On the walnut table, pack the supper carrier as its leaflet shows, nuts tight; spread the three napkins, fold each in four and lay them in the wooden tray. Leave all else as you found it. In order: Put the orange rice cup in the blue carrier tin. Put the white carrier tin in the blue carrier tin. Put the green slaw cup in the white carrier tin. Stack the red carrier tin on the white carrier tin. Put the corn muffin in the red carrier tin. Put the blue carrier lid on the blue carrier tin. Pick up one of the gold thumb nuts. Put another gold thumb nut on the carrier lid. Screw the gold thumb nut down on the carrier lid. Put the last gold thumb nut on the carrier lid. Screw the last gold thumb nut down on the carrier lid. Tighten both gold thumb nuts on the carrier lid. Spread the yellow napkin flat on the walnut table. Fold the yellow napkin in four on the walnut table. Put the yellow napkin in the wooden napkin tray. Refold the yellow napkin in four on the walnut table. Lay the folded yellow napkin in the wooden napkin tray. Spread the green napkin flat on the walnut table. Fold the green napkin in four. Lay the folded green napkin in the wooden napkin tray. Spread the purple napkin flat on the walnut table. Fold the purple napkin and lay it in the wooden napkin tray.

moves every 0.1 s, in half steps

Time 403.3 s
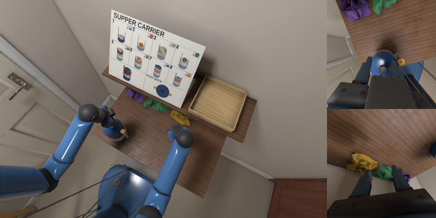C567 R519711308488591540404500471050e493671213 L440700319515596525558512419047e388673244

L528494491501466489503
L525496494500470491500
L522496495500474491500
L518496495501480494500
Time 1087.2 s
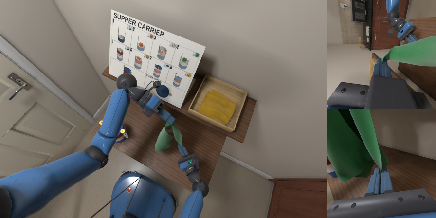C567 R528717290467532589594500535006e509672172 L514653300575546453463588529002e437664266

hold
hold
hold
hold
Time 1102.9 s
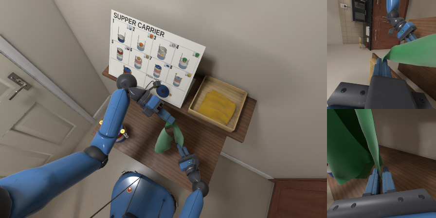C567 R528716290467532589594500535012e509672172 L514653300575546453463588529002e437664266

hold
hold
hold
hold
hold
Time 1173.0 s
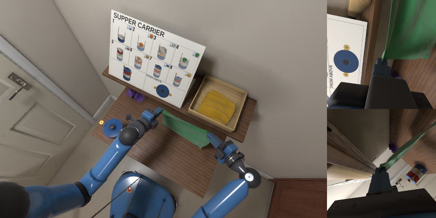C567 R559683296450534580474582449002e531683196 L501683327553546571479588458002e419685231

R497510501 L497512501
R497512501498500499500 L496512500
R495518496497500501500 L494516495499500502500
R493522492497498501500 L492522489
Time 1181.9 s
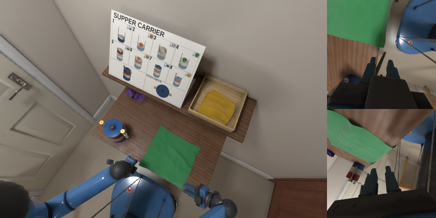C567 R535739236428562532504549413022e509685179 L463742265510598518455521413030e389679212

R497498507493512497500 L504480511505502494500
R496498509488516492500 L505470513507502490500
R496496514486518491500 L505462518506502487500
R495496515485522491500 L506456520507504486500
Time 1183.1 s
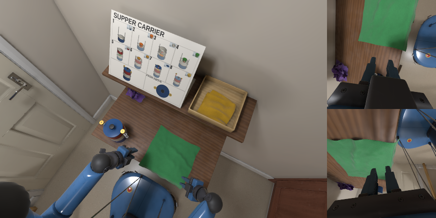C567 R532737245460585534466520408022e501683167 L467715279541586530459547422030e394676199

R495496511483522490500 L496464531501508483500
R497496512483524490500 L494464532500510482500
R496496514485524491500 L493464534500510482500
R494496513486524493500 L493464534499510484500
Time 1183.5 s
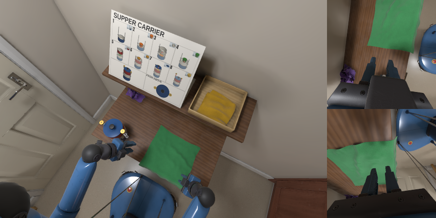C567 R531736247471591529453513413022e503683165 L466708285553580527460552424030e406678197

R493496514486526496500 L493464534499510484500
R493496514488528497500 L493464534500510482500
R493498514492530498500 L491464533500510482500
R491500514493530501500 L492466532501510483500
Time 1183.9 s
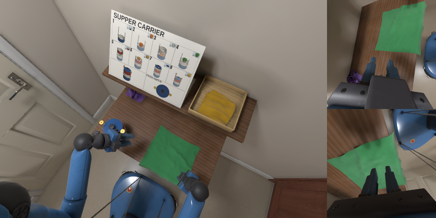C567 R530735251480595525434506425022e506683164 L464699293567571522462558428030e415682205

R492500512493528501500 L494470532500510485500
R492500512495528502500 L494474532498508486500
R491500514495530502500 L496480533499508488500
R493500514493530501500 L496486531499508488500
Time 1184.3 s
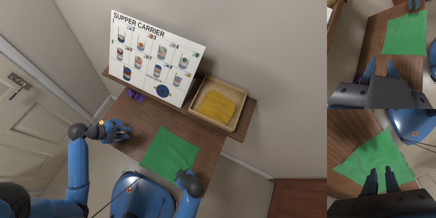C567 R528735254485596524419502442022e508684165 L462693300575564517464562430030e419684216

R493498514493530501500 L498490532498508490500
R492498512493530501500 L498494532497506492500
R490500511493530501500 L498494532497506492500
R491500514493530501500 L497494530498506490500
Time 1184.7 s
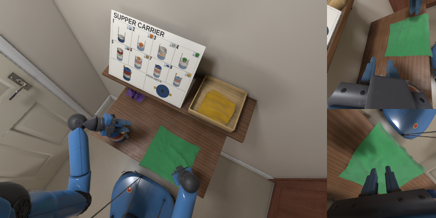C567 R526735257490597522408499462022e510684167 L462692308581558512464563431030e419685226

R491500514495530502500 L498494528499506493500
R492500512496530500500 L498496523500506496500
R492500512493528501500 L500496515500504496500
R492500512493528501500 L500498509
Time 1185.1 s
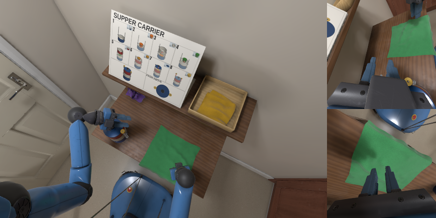C567 R524735260494598519401497484022e512685170 L462691313584554508465564432030e418685233

R492500512493530501500
R490498511493530501500
R490498511493530501500
R492500512493530501500
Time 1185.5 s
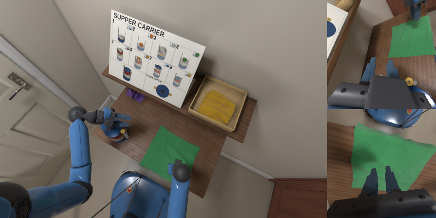C567 R522735262497599515400496504022e514685175 L462691313584554508465564432030e418685234

R491500514495530502500
R492498512495528502500
R495500506496518500500
hold
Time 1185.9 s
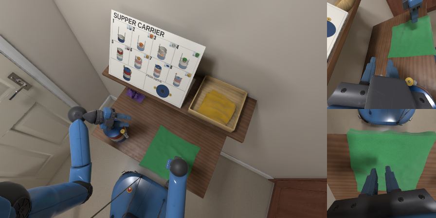C567 R521735265499599511404496527022e514685179 L462691313584554508465564432030e418685233

hold
hold
R496500505497512501500
R490500511496524500500
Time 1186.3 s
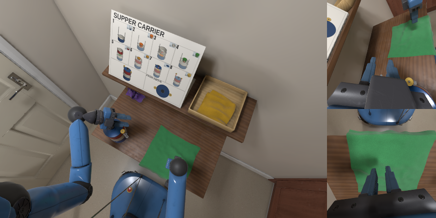C567 R520735265499600510405496531022e514685180 L462691313584554508465564432030e418685233

R489500515496530500500
R488502516497530501500
R485504517499530502500
R483504517499530502500
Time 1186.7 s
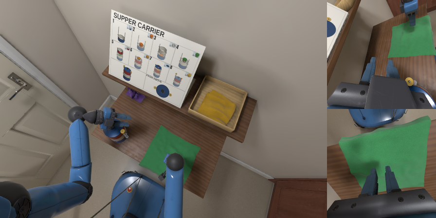C567 R517736269501600508414497552022e515685184 L462691313584554508465564432030e418685233

R483502517497532501500
R484504515497532501500
R485504517499530502500
R485504517499528502500
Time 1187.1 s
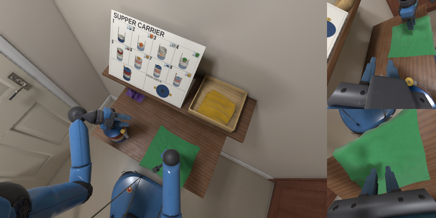C567 R514737272501600506429497571022e514685189 L462691313584554508465564432030e418685233

R485502517499530502500
R484504515497530501500
R484504515497530501500
R483504517499530502500
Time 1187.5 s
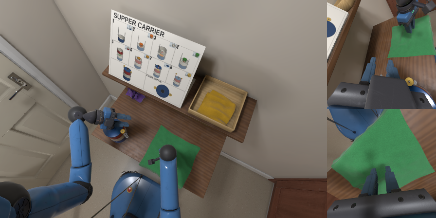C567 R511738276502600504447498585022e514685194 L462691313584554508465564432030e418685233

R483504517499532502500
R483504517499532502500
R485504517497530501500
R485502517497528501500
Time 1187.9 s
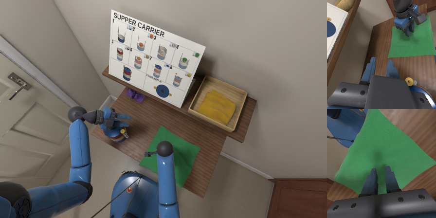C567 R507739280502600502469499595022e513684199 L462691313584554508465564432030e418685233

R483502517499530502500
R483504517499530502500
R483504517499530502500
R483506517499530502500
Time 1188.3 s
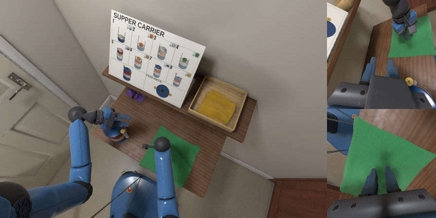C567 R503740283501600500492500600022e512683204 L462691313584554508465564432030e418685233

R480508519499530502500
R477510520499528502500
R475512519500526500500
R473516520500524500500
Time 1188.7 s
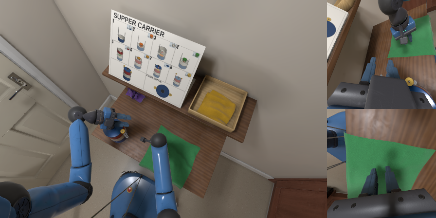C567 R499742288500600500514500599022e510681209 L462691313584554508465564432030e418685233

R473516520500524500500
R473516520500524500500
R473516520500524500500
R473516520500524500500
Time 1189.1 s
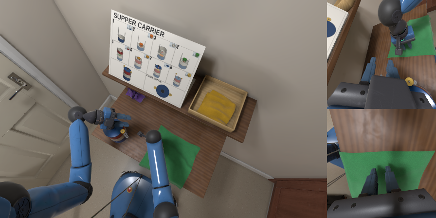C567 R492746292500600499532501595022e508679215 L462691313584554508465564432030e418685233

R475516519502522501500
R479518517502518501500
R487518509500512500500
R493518506500508500500
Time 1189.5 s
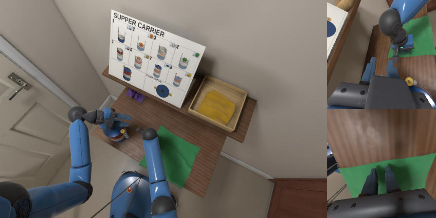C567 R488750295500600499544501590022e506677220 L462691313584554508465564432030e418685233

R496520503
R500520500
R500518500
R500514500
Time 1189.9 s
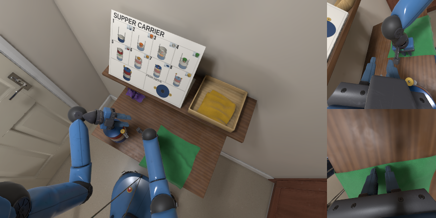C567 R488755296500600499546501589022e505676221 L462691313584554508465564432030e418685233

R500510500
R500506500
R500502500
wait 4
R500500500
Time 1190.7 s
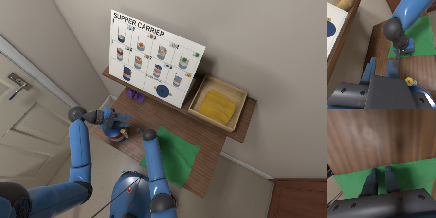C567 R488756296500600499546500589022e505676222 L462691313584554508465564432030e418685233

R502502501
hold
R502502501
R500502500500500500497
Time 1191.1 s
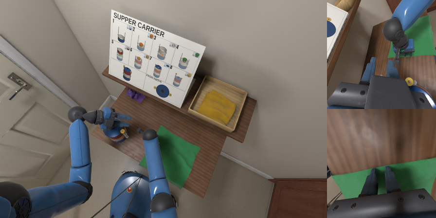C567 R488757296500600499546500589022e505675222 L462691313584554508465564432030e418685233

hold
R500500500
hold
R500502500
hold
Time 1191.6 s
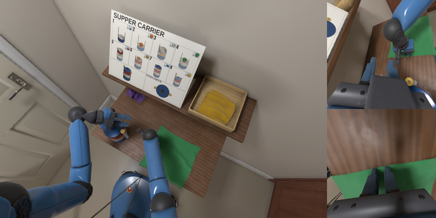C567 R488757296500600499546500589019e505675222 L462691313584554508465564432030e418685233

hold
R500498500
hold
hold
R500502500
